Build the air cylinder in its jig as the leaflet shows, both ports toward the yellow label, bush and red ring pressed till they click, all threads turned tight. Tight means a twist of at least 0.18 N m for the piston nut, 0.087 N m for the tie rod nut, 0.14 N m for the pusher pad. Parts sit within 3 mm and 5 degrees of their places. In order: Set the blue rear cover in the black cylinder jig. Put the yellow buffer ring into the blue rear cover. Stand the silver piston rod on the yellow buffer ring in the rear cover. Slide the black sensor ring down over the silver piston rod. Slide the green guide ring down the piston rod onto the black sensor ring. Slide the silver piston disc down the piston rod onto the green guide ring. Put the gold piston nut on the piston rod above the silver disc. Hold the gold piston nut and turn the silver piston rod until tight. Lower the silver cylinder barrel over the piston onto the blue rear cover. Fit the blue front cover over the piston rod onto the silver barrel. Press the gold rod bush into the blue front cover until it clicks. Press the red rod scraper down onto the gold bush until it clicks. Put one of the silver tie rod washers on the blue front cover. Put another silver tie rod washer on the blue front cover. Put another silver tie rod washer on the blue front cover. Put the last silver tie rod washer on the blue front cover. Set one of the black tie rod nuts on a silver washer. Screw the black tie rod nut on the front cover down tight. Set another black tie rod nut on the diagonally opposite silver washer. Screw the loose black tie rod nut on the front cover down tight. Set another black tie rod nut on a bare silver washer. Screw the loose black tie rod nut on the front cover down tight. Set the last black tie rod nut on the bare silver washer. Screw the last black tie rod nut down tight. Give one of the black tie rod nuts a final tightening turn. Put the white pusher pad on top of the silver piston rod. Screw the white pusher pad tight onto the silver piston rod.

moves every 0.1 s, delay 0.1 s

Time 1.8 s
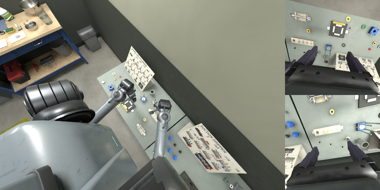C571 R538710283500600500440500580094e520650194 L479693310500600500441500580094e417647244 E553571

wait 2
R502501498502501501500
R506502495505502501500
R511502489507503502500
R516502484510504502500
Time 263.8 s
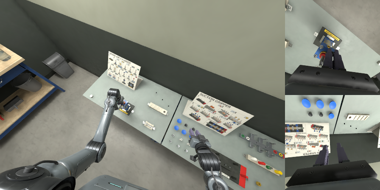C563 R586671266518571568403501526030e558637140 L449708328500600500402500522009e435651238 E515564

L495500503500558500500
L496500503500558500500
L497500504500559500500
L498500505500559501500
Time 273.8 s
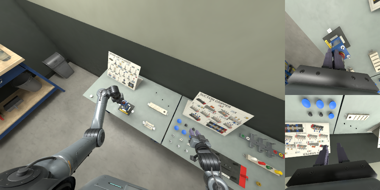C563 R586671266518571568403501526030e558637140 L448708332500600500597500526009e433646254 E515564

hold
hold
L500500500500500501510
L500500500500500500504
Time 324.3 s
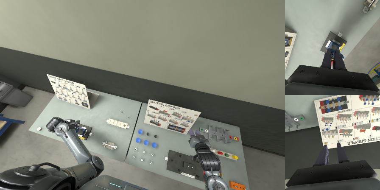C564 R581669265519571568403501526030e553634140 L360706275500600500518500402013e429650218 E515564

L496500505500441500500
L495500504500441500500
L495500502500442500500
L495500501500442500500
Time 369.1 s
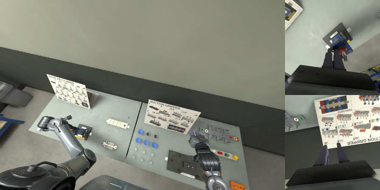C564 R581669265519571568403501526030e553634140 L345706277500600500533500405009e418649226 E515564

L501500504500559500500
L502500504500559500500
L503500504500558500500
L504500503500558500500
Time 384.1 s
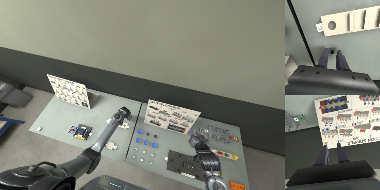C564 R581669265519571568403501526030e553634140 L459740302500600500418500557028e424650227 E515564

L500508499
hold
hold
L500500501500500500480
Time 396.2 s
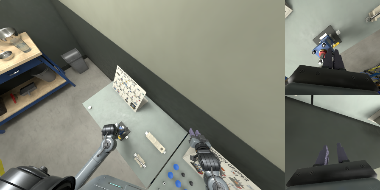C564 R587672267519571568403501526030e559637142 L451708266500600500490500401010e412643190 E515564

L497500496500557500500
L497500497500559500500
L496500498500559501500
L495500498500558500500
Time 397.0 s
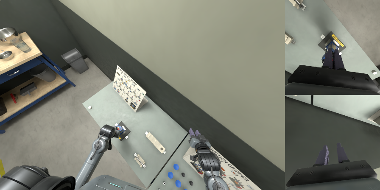C564 R587672267519571568403501526030e559637142 L448708264500600500404500529009e418640180 E515564

L496500503500558500500
L497500504500559500500
L498500505501558500500
L499500505501554500504
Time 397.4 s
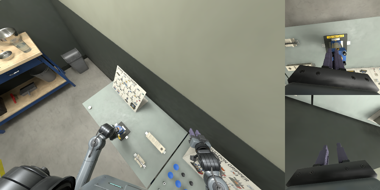C564 R587672267519571568403501526030e559637142 L447709266500600500463500593009e424641180 E515564

L500500503500534500500
hold
hold
L499500499500496500500
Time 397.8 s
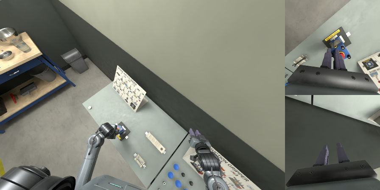C564 R587672267519571568403501526030e559637142 L447709267500600500503500600013e428642182 E515564

L499500497500475500500
L499500495500452500500
L500500495500443500500
L503500495500442500500
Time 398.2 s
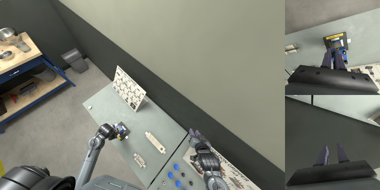C564 R587672267519571568403501526030e559637142 L446709265500600500456500590013e425641180 E515564

L505500496500442500500
L505500497500441500500
L505500499500441500500
L506500500500442500500
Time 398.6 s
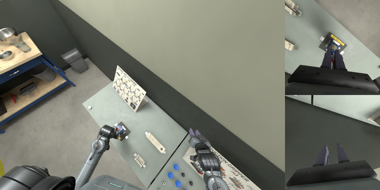C564 R587672267519571568403501526030e559637142 L448709264500600500402500522013e419640179 E515564

L506500501500442500500
L506500502500441500500
L505500503500441500500
L504500505500442500500
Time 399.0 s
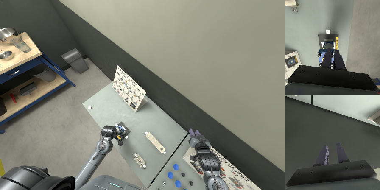C564 R587672267519571568403501526030e559637142 L451709264500600500422500437013e413641183 E515564

L501500505500442500500
L499500505500446500495
L499500503499467500500
L500500501499489500500
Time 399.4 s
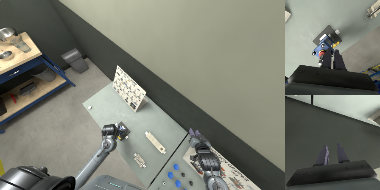C564 R587672267519571568403501526030e559637142 L451709266500600500493500400013e412643190 E515564

L500500501
hold
hold
L500500500501504500497
L499500498501525500500
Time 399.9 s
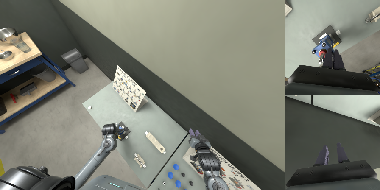C564 R587672267519571568403501526030e559637142 L451709267500600499497499400010e412644191 E515564

L499500497500547500500
L498500496500557500500
L497500497500559500500
L496500498500558500500
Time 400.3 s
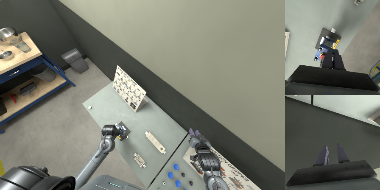C564 R587672267519571568403501526030e559637142 L451709265500600500441500419009e413642186 E515564

L495500498500558500500
L495500499500559500500
L495500501500558500500
L495500502500558500500
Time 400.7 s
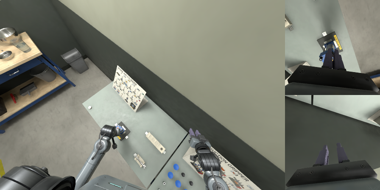C564 R587672267519571568403501526030e559637142 L449709264500600500400500496009e416640181 E515564

L496501502501558500500
L496501503501558500500
L497500504500559500500
L498500505500559501500
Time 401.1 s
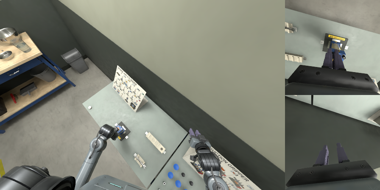C564 R587672267519571568403501526030e559637142 L447709265500600500434500575009e422640179 E515564

L499500505500554501500
L499500503500533500500e510504506
L500500501500511500500
hold
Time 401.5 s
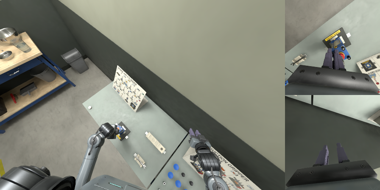C564 R587672267519571568403501526030e559637142 L446709267500600500502500600009e427642182 E515564

L500500500500500500500
hold
hold
L500500500500500500504
hold
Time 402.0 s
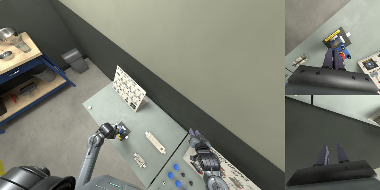C564 R587672267519571568403501526030e558637142 L446709267500600500503500600009e427642182 E515564

hold
hold
hold
hold
L500500500500496500500
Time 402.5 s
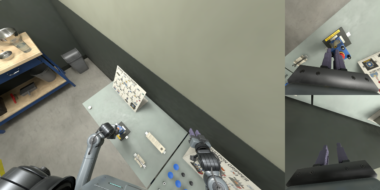C564 R587672267519571568403501526030e558637142 L446709267500600500503500600013e427642182 E515564

L499500498500475500500
L498500495500453500500
L500500494500443500500
L503500495500441500500
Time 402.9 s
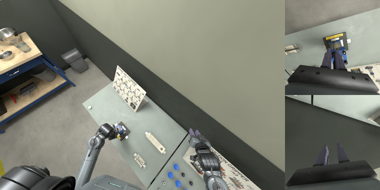C564 R587672267519571568403501526030e559637142 L446709265500600500456500590013e425641180 E515564

L505500497501441500500
L505500497500442500500
L505500498500442500500
L507500500500442500500
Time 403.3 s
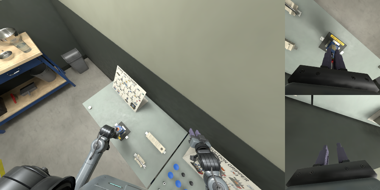C564 R587672267519571568403501526030e559637142 L448709264500600500402500522013e419640179 E515564

L506500501500442500500
L506500502500441500500
L505500503500441500500
L503500505500442500500
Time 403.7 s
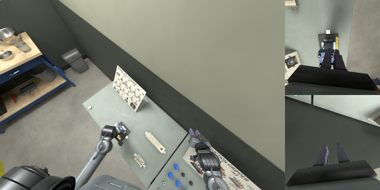C564 R587672267519571568403501526030e559637142 L451709264500600500422500437013e414641183 E515564

L502500505500442500500
L500500506500446500495
L499500504500467500500
L499500501500489500500
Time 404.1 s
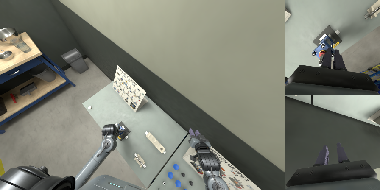C564 R587672267519571568403501526030e558637142 L451709267500600500493500400013e412643189 E515564

hold
L500500500500500500500
hold
L500500500500504500497
L499500498500525500500
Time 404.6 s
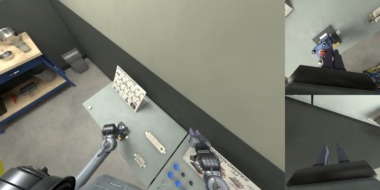C564 R587672267519571568403501526030e558637142 L451709266500600500497500400009e412644190 E515564

L499500497500547500500
L498500496500557500500
L497500497500559500500
L496500497500559500500
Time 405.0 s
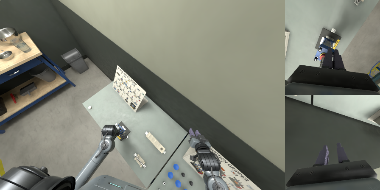C564 R587672267519571568403501526030e559637142 L451709265500600500441500419009e413642186 E515564

L496500498500558500500
L495500499500558501500
L495500500500558501500
L495500502500558500500
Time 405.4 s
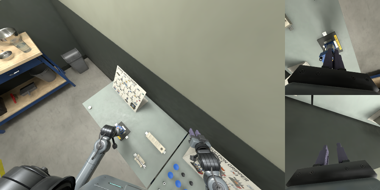C564 R587672267519571568403501526030e559637142 L449709264500600500400500495009e416640181 E515564

L496500502500559500500
L496500503500559500500
L497500504500558500500
L498500505500558500500
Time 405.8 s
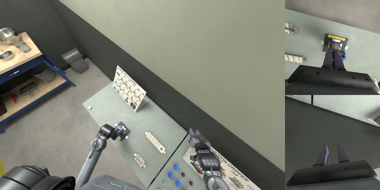C564 R587672267519571568403501526030e558637142 L447709265500600500435500576009e422640180 E515564

L498500505500554500504
L499500503501533500500
L500500501501512500500
hold
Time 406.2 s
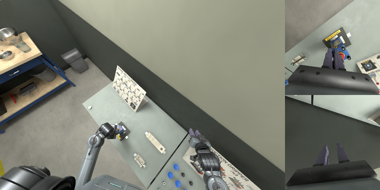C564 R587672267519571568403501526030e558637142 L446709267500600500502500600009e427642182 E515564

hold
hold
hold
hold
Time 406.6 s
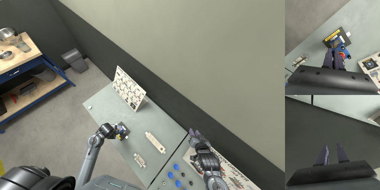C564 R587672267519571568403501526030e558637142 L447709267500600500504500600011e427642182 E515564

L499500500500495500500
L499500498500475500500
L499500495500453500500
L500500494500443500500
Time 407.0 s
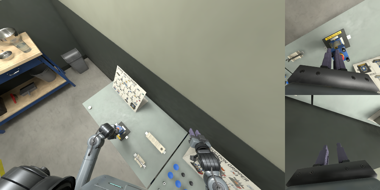C564 R587672267519571568403501526030e558637142 L446709266500600500477500597013e426642181 E515564

L502500495500441500500
L504500497500442500500
L505500497500442500500
L506500498500442500500
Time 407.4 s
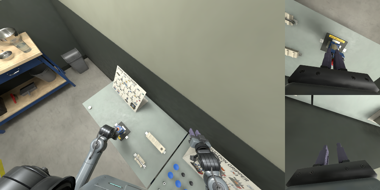C564 R587672267519571568403501526030e559637142 L447709264500600500410500543013e420640179 E515564

L506500499500441500500
L506500501500441500500
L506500502500442500500
L505500504500442500500
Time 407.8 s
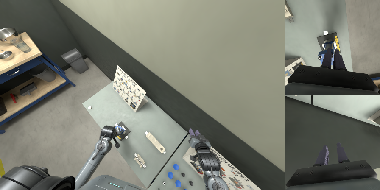C564 R587672267519571568403501526030e559637142 L450709264500600500410500456013e414640182 E515564

L504500505500441500500
L502500506500442500500
L499500505500446500495
L499500503500466500500
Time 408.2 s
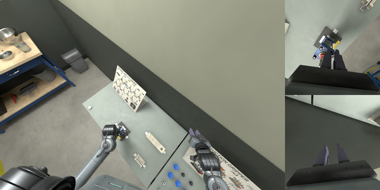C564 R587672267519571568403501526030e558637142 L451709266500600500477500403013e412643189 E515564

hold
L499500500500499500500
hold
hold
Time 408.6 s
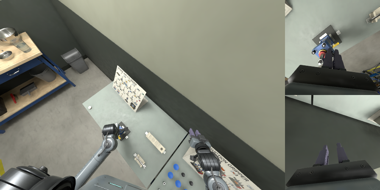C564 R587672267519571568403501526030e558637142 L451709266500600500497500400010e412644191 E515564

L499500500500504500497
L499500499500525500500
L498500497500547500500
L497500496500557500500
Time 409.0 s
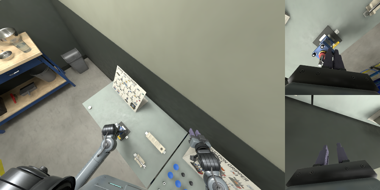C564 R587672267519571568403501526030e558637142 L451709266500600500471500404009e413643189 E515564

L497500497500559500500
L496500497500560500500
L496500498500560500500
L495500500501559500500
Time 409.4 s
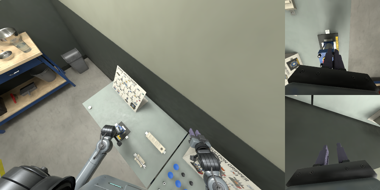C564 R587672267519571568403501526030e559637142 L450709264500600500407500463009e415641183 E515564

L495500501501558500500
L495500502500558500500
L495500503500558501500
L496500503500558501500
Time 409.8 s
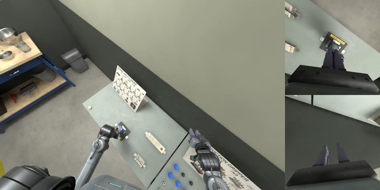C564 R587672267519571568403501526030e559637142 L448709265500600500413500549009e420640180 E515564

L497500504500559500500
L498500505500558500500
L499500505500554500500e514506508
L500499503500534500500e510505506
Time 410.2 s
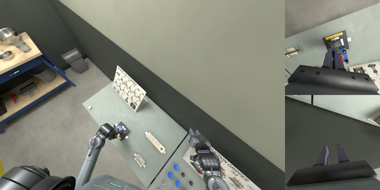C564 R587672267519571568403501526030e559637142 L446709266500600500483500599009e425641181 E515564

hold
hold
hold
L499499500500500500500
